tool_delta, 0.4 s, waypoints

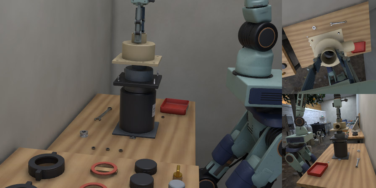R 2 190 1408, 0 100 0, 14 0 99, 56. Camera 571, 1 28 96, 100 -4 0

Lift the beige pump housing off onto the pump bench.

R523379482500500500490
